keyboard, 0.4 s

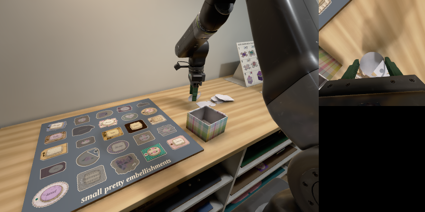R 165 333 700, 0 100 1, 3 -1 100, 69. Base. Camera 403, -1 49 87, 100 1 0

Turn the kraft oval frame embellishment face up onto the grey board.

> a35 r3 s39 i2 q11 l26 x2
